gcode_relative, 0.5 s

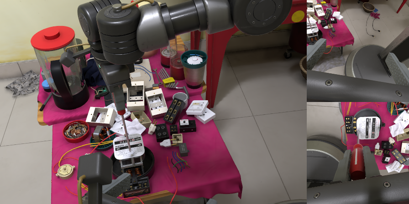R 444 -304 298, 1 0 -100, 29 -96 0, 20. L 369 45 428, -45 -74 -49, -87 50 5, 110. Camera 371 296 808, -1 -75 -66, -99 8 -9

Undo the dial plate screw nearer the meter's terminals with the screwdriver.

T1 G91 G1 X-0.3 Y-2.1 Z0.8 A0.1 B0.1 C-17.6 S0.0
